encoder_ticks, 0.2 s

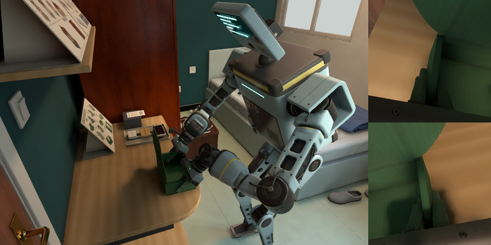R joints 53 25 -55 112 0 -83 60, 525 -121 790, 69 -3 -72, -3 -100 0, 10. L joints 75 29 -81 108 12 -79 79, 532 88 788, 68 -2 -73, -3 -100 1, 11. Torso joints 420. Base. Camera 709 795 1517, -25 -84 -49, -95 31 -3
2646,2334,1427,3317,2044,1102,2728,10,2900,2372,1131,3273,2183,1144,2943,11,420,0,0,2048

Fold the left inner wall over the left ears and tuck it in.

2642,2336,1421,3312,2027,1118,2734,9,2883,2369,1113,3253,2133,1170,2962,10,418,0,0,2048
